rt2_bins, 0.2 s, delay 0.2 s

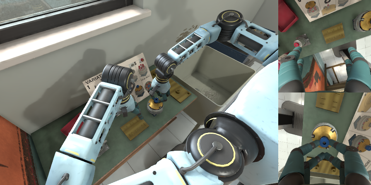R 386 47 106, 1 0 -100, 96 29 1, 17, tips 18 -17 129, 19 16 130, -19 5 126, -19 -5 126. L 344 277 196, 0 0 -100, -30 -95 0, 112, tips 19 67 131, 19 -66 131, -19 -66 131, -19 66 131. Base. Camera 99 391 684, 50 -38 -78, -59 -80 1

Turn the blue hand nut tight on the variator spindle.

0 123 132 128 128 127 40 249 128 128 128 128 128 128 128 128 128 128 128 128 128 128 128 128 128 128 0 128 128 128 128 128 128 128 128 128 128 128 128 128 128 128
